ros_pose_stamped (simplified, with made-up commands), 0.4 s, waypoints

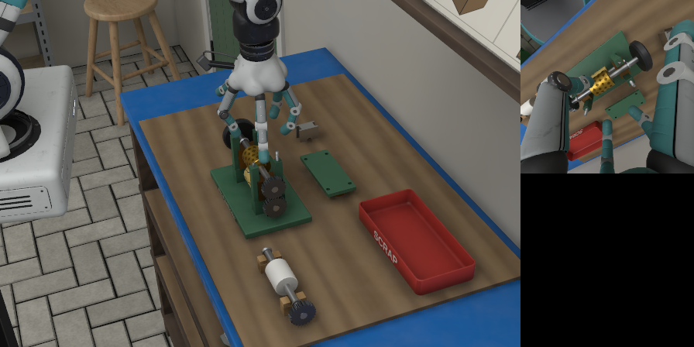R 474 222 173, -2 6 -100, 97 24 0, 74, tips 0 -45 147, 112 -36 130, 26 36 147, -26 36 147, -110 -35 132. Base. Camera 362 -1067 986, 7 81 -58, 99 -12 -6
pose: {position: {x: 0.4743, y: 0.2218, z: 0.1729}, orientation: {x: -0.614, y: -0.788, z: -0.019, w: 0.028}}
gripper: {position: 0.0740}
thumb: {thumb_x: 0.0000, thumb_y: -0.0453, thumb_z: 0.1470}
index: {index_x: 0.1117, index_y: -0.0363, index_z: 0.1303}
middle: {middle_x: 0.0262, middle_y: 0.0361, middle_z: 0.1468}
ring: {ring_x: -0.0263, ring_y: 0.0365, ring_z: 0.1469}
little: {little_x: -0.1097, little_y: -0.0354, little_z: 0.1321}
base: {forward: 0.0000, left: 0.0000, turn_left: 0.000}

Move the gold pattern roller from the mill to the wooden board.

pose: {position: {x: 0.4742, y: 0.2189, z: 0.1096}, orientation: {x: -0.625, y: -0.780, z: -0.019, w: 0.027}}
gripper: {position: 0.0742}
thumb: {thumb_x: 0.0000, thumb_y: -0.0454, thumb_z: 0.1470}
index: {index_x: 0.1126, index_y: -0.0360, index_z: 0.1299}
middle: {middle_x: 0.0263, middle_y: 0.0362, middle_z: 0.1468}
ring: {ring_x: -0.0262, ring_y: 0.0369, ring_z: 0.1469}
little: {little_x: -0.1133, little_y: -0.0365, little_z: 0.1285}
base: {forward: -0.0001, left: 0.0001, turn_left: 0.000}
